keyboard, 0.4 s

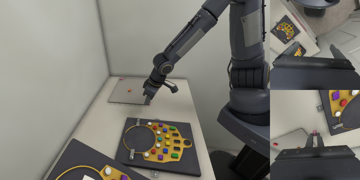R 42 433 524, -26 96 14, -47 0 -88, 13. L 361 52 108, 0 100 0, 64 0 -77, 110. Base. Camera 518, -3 57 82, 100 5 0

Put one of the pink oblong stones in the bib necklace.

R> d54 f4 s82 q10 x13
